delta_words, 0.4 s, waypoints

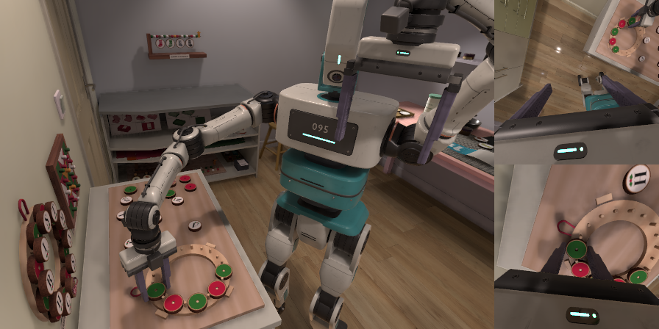R -226 700 521, 0 100 -1, 76 0 65, 53. L 238 208 456, 0 100 0, -82 0 57, 128. Base. Camera 745, 2 49 87, 100 -4 0

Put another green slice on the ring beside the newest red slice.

R down 14 away 2 tipaway 0 close 10 L left 1 down 1 near 1 B500500500
